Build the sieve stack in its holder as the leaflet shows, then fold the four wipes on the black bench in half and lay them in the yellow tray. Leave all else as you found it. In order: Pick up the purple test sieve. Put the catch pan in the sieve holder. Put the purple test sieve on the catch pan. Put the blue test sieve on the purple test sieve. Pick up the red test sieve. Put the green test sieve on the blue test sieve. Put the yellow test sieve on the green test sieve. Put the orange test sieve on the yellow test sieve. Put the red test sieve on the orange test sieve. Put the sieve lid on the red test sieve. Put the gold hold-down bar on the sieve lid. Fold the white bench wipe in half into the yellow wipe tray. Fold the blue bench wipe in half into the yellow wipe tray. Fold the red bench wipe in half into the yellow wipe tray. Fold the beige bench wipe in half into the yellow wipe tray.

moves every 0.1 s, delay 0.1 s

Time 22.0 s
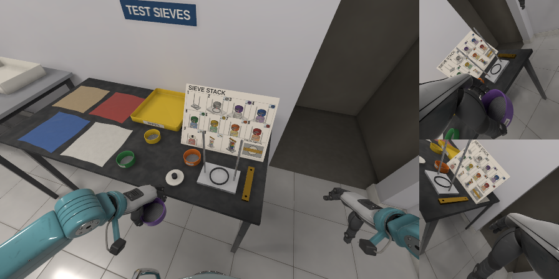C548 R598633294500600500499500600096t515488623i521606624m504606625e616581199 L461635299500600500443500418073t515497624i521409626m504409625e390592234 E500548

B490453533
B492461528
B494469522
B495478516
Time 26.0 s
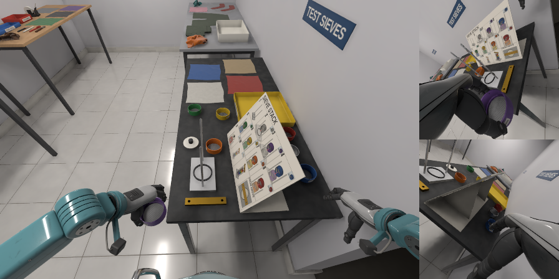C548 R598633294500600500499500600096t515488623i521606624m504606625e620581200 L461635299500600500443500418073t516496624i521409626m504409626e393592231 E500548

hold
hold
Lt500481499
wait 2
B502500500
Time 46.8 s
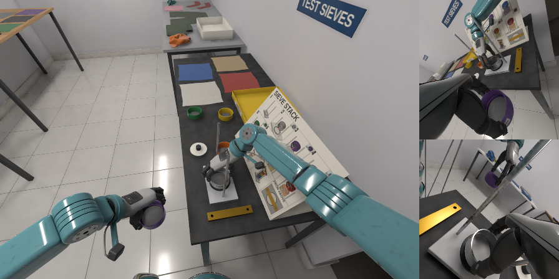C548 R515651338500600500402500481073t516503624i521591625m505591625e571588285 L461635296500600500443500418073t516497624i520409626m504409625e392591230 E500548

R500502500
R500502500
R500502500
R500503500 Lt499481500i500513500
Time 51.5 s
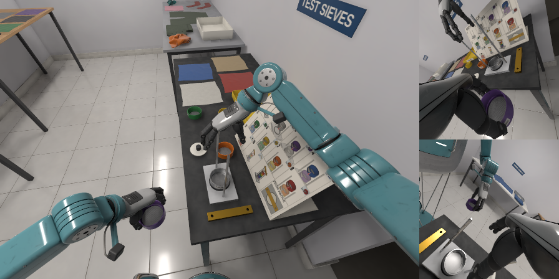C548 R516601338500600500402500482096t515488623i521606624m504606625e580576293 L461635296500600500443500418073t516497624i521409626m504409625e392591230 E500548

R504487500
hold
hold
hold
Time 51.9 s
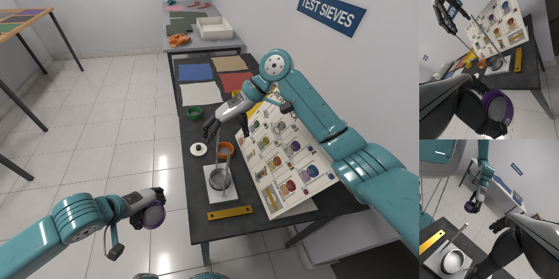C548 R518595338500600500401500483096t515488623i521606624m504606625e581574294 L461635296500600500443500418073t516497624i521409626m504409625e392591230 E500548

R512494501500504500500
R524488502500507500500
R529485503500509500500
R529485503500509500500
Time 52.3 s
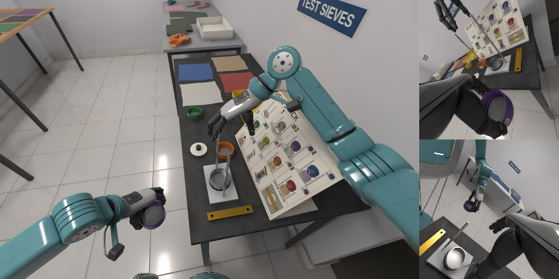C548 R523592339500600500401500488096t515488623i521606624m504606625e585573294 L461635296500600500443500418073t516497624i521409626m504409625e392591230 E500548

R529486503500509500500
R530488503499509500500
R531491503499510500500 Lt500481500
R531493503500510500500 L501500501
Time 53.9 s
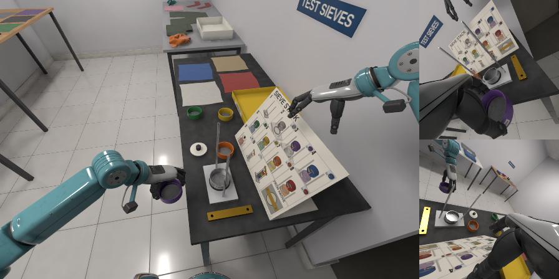C548 R580585344500600500422500562096t515488623i521606624m504606625e619571272 L473635317500600500417500444072t515497624i521409626m504409625e402593255 E500548

R537502506500518500500 L519501519500513500500
R537504507500518500500 L520501517500513500500
R539509507500517500500 L522502515500512500500
R540515507500517499500 L523502515500510500500
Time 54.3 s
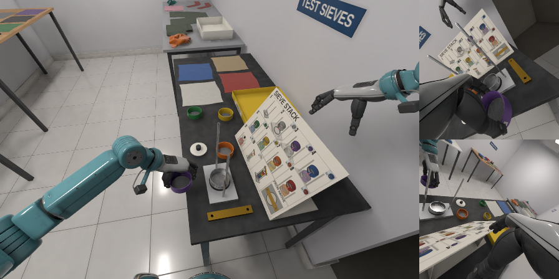C548 R595586346499600500441500581096t515488623i521606624m504606625e624569266 L481636325500600500408500462072t515496625i521410626m504408625e410593266 E500548

R540520508500517499500 L524503514500508500500
R537524508500517500500 L524503513500506500500
R533526507500516500500 L524504512501506500500
R528528506500516499500 L524503511501505500500
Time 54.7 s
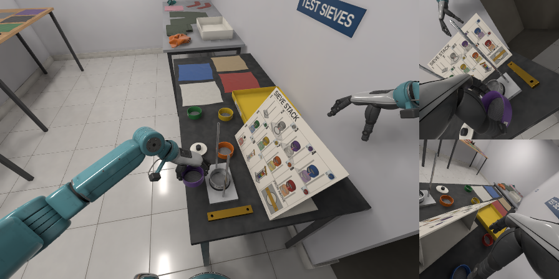C548 R612594349499600500463500593096t515488623i521606624m504606625e626570261 L491637331499600499403499474072t515496625i521410626m504408625e420592275 E500548

R521528505500514499500 L523503508500504500500
R514528504501512499500 L522503506500503500500
R510528503501509499500 L522502505
R507530502500505500500 L521502504
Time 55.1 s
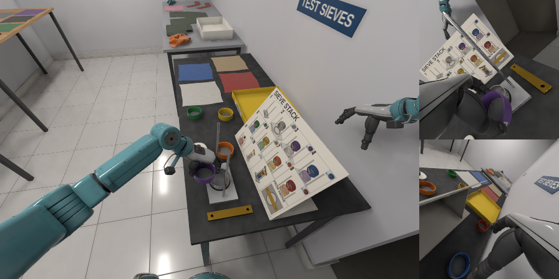C548 R622606352500600500484500599096t515488623i521606624m504606625e626573259 L501639335499600500402499480072t515496625i521410626m504408625e430591280 E500548

R506531501500504500500 L520501503
R505532501500504500500 L520501503
R505533501500503500500 L519501504
R504534502500503499500 L517501504
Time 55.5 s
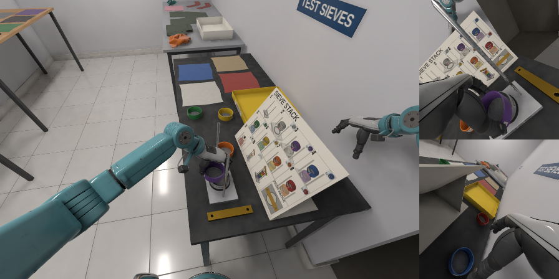C548 R625619353499600500491500600096t515488623i521606624m504606625e623578258 L510640337499600500402499481072t515496625i521410626m504408625e438590283 E500548

R503534502500503499500 L510501502
R502534501501503500500
R501535500501503500500
R501533500500503500500 L500500500500501499500
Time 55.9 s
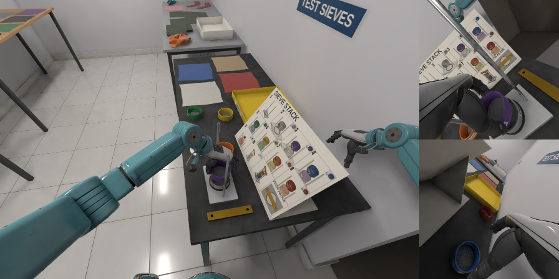C548 R627634353500600500496500600096t515488623i521606624m504606625e619583259 L515640338499600500402499480072t515496625i521410626m504408625e443589284 E500548

R501520501
R500507501500501499500 L500500500500500500500
hold
hold
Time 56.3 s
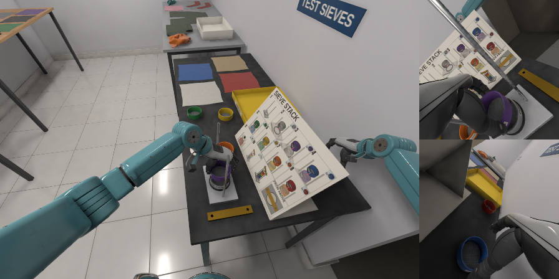C548 R627643353500600500499500600096t515488623i521606624m504606625e616585260 L515640338500600500402500481072t515496625i521410626m504408625e443589284 E500548

L500502499501500500500
L501504498502500500500
L501505497502500501500
L500505497502500501500
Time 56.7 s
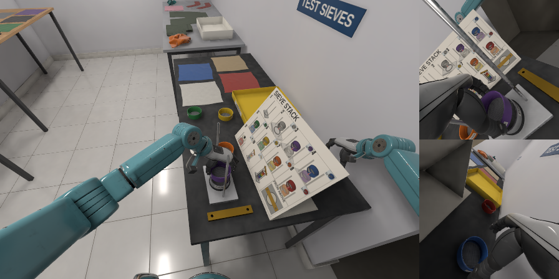C548 R627643353500600500499500600096t515488623i521606624m504606625e616585260 L515641337500600501402500481072t515496625i521410626m504408625e442590283 E500548

L500505498502500500500
L500505498502500500500
L500503499
hold
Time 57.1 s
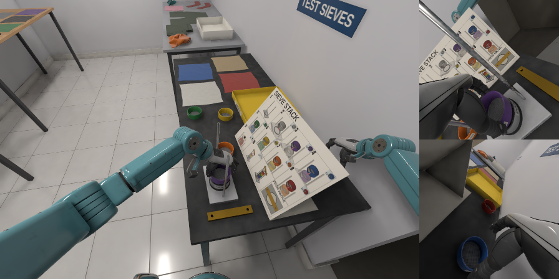C548 R627643353500600500499500600096t515488623i521606624m504606625e616585260 L515643336499600504402500481072t515496625i521410626m504408625e442591282 E500548

hold
hold
L501501500
L501502500
L501503500
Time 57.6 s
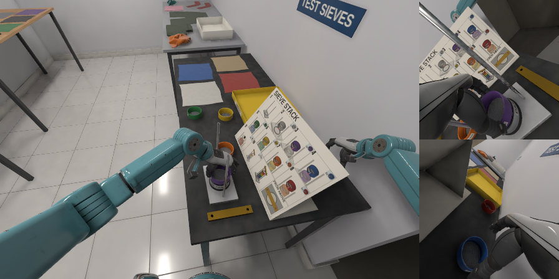C548 R627643353500600500499500600096t515488623i521606624m504606625e616585260 L515644336499600504402500481072t515496625i521410626m504408625e442591282 E500548

L500503500
L500503500
L500503500
L500503500
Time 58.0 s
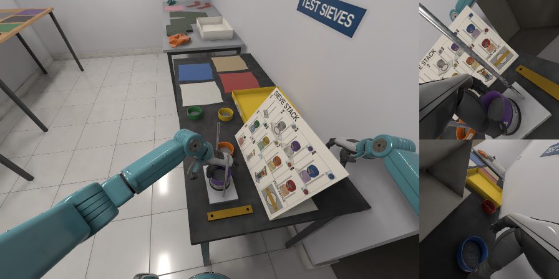C548 R627643353500600500499500600096t515488623i521606624m504606625e616585260 L515645336499600504402500481072t515496625i521410626m504408625e442592282 E500548

L500503500
L500502500
L500503500
hold
L500500500
hold
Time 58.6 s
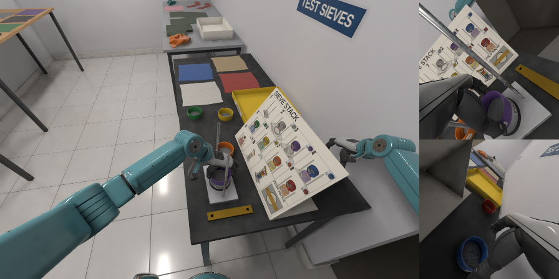C548 R627643353500600500499500600096t515488623i521606624m504606625e616585260 L516646337499600505402500481072t515496625i521410626m504409625e443592282 E500548

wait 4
Lt499483500i500509501
Lt500493500i500504500m500503500
Lt500501500i499500500m500499500
L499501500i500499500
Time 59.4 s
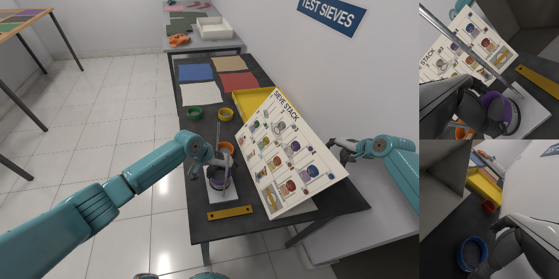C548 R627643353500600500499500600096t515488623i521606624m504606625e616585260 L516646337499600504402500481073t515497624i521410626m504408625e443592282 E500548

Lt500501500i500498500m500498500
Lt500502500i500498500m500498500
L500500500t500504500i500496500m500496500
Lt500509500i500491500m500491500
Lt500512499i500491500m500489500
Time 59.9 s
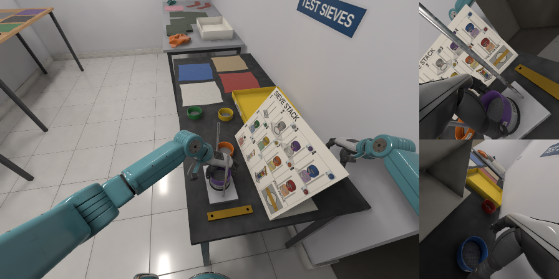C548 R627643353500600500499500600096t515488623i521606624m504606625e616585260 L515646336499600504402500481079t515500624i521407626m504405625e443592281 E500548

Li500492499
Li500496499
Li500497499
Lm500499500
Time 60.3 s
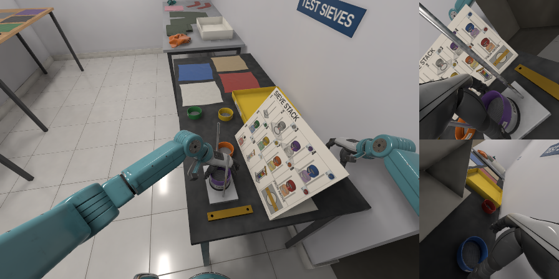C548 R627643353500600500499500600096t515488623i521606624m504606625e616585260 L515646336499600504402500481096t515511623i521396625m504394625e443592281 E500548

hold
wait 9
L500493500499500500500
L500485501498500500500
L500481502497500499500
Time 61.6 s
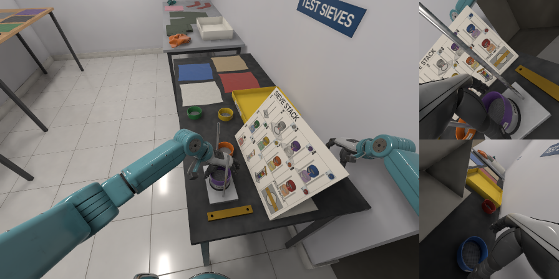C548 R627643353500600500499500600096t515488623i521606624m504606625e616585260 L515644336499600504402500481096t515512623i521395624m504394625e442592282 E500548

L499483502497500499500
L497485501498500500500
L493488499
R500502500 L486490497500499500500
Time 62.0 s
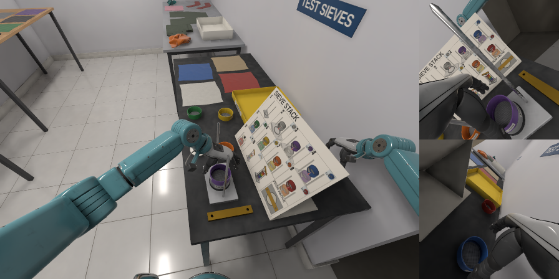C548 R627643353500600500499500600096t515488623i521606624m504606625e616585260 L514637337500600500402500481096t515512623i521394624m504394625e441589284 E500548

R500506501 L479491496
R500510502 L473492495499499500500
R501513502 L470493494499498500500
R501515501 L470496494500497500500
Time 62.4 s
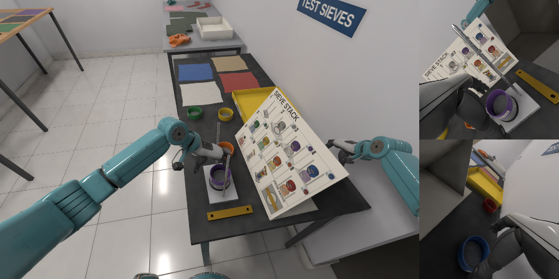C548 R627646354500600500499500600096t515488623i521606624m504606625e615586261 L505633335500600500402500479096t515512623i521394624m504394625e433590282 E500548

R500516501 L471498494500496500500
R500516500 L472498494500495500500
R500515500 L473499493499493500500
R500513500 L475499491499493500500
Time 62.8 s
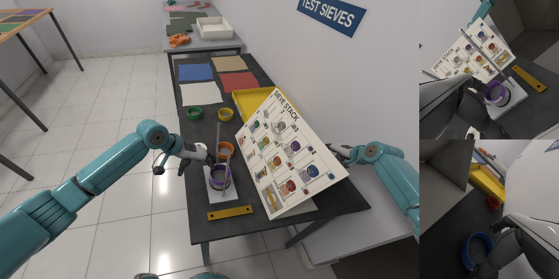C548 R627653354500600500499500600096t515488623i521606624m504606625e612587263 L492631332500600501404500472096t515512623i521394624m504394625e422591277 E500548

R500510500 L476499490500493500500
R500506500 L477500489500493500500
L478500489500493500500
L479500489500494500500
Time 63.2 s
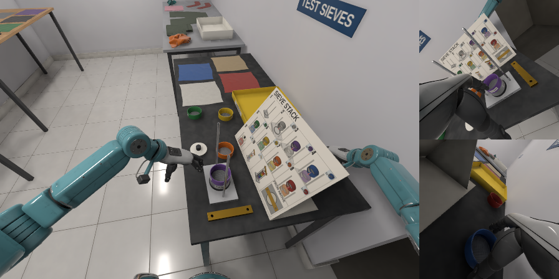C548 R627657354500600500499500600096t515488623i521606624m504606625e610588265 L482631328500600500407500462096t515512623i521394624m504394625e412592270 E500548

L480500489500494500500
L481500489499494500500
L482500488499495501500
L483500489500495501500
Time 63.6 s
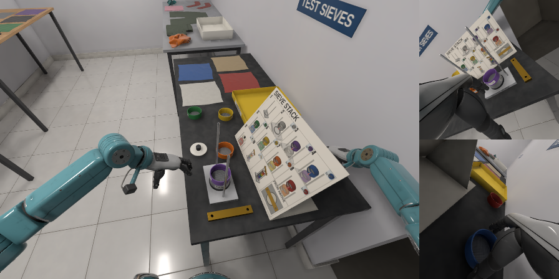C548 R627657354500600500499500600096t515488623i521606624m504606625e610588265 L474631323500600500411500454096t515512623i521394624m504394625e404591262 E500548

L484500490500495500500
L489500493
L495500497500499500500
hold
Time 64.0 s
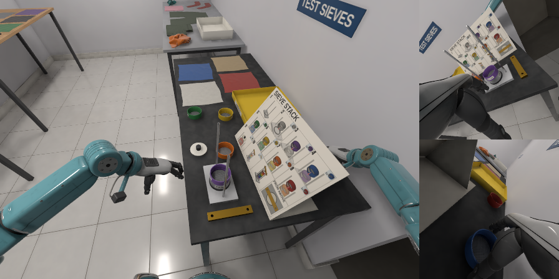C548 R627657354500600500499500600096t515488623i521606624m504606625e610588265 L468631319500600500414500449096t515512623i521394624m504394625e398590257 E500548

hold
Rt500501500i500499500m500499500
Rt500504501i500495501m500495500
R501500500t500506501i500494501
Rt500509501i500493501m500495500
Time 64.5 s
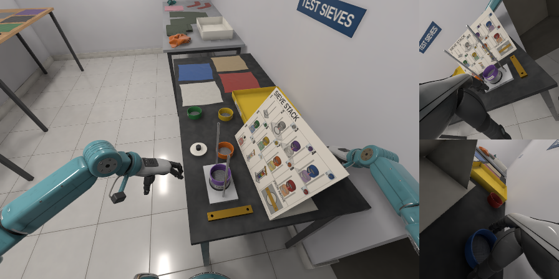C548 R627657354500600500499500600096t515489623i521603625m504604625e610588265 L468631319500600500414500449096t515512623i521394624m504394625e398590256 E500548

Ri500494500m500495500
Rt500505500i500495500m500495500
Rt500505500i500496500m500495500
Rt500505500i500495500m500495500
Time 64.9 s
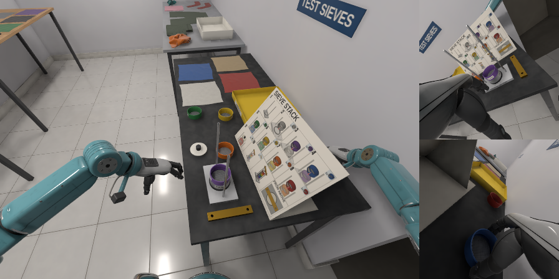C548 R627657354500600500499500600083t516498624i521595625m505598625e610588265 L468631319500600500414500449096t515512623i521394624m504394625e398590256 E500548

Rt500505500i500495500m500495500
Rt499500500i500501500m500495500
Ri500501500m500495500
Rt500502500i500498500m499500500
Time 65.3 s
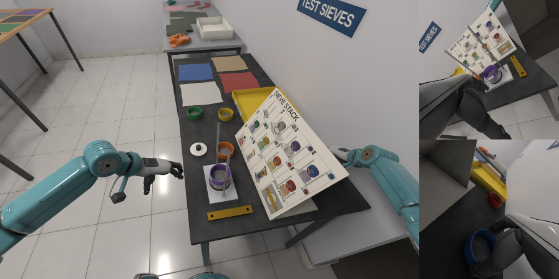C548 R627657354500600500499500600076t515501624i521592625m505592625e610588265 L468631319500600500414500449096t515512623i521394624m504394625e398590256 E500548

Rt501511500i500493500m500499500
Rt501518500i499489500m500496500
R500498500t501521500i499487501m500493500
R499487500
R500475500t500521499i500485500m500492499
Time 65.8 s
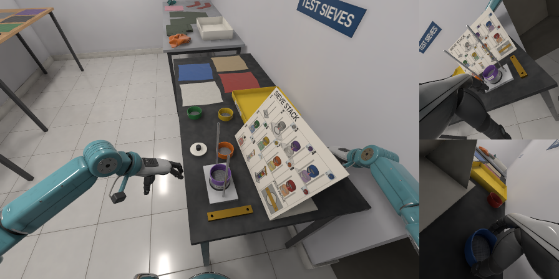C548 R627657354500600500499500600074t515503624i521591625m504591625e610588265 L468631319500600500414500449096t515512623i521394624m504394625e398590256 E500548

R500469500
R500469500
R500468500500499501500
R499468500500498501500
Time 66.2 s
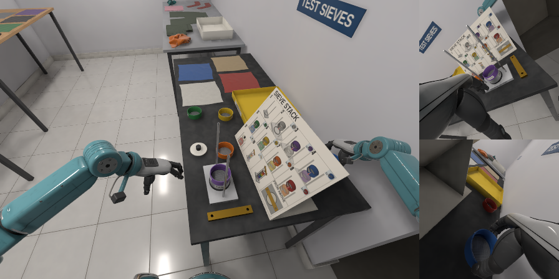C548 R627645354500600500499500600073t515503624i522590625m504591625e615586261 L468631319500600500414500449096t515512623i521394624m504394625e398590256 E500548

R498467499500497500500
R498465499500496500500
R497464498500496500500
R496463498500496500500
